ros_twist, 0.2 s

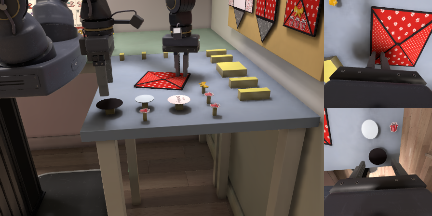R 291 -271 78, 0 0 -100, 0 -100 0, 78. L 502 -35 17, 0 0 -100, -95 32 0, 14. Camera 399 -920 313, 3 90 -43, 100 -6 -4

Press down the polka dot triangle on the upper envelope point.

right_twist: {linear: {x: -0.001, y: 0.001, z: -0.012}, angular: {x: 0.00, y: 0.00, z: 0.00}}
right_gripper: {position: 0.078}
left_twist: {linear: {x: 0.000, y: -0.002, z: 0.009}, angular: {x: 0.00, y: 0.00, z: 0.00}}
left_gripper: {position: 0.014}
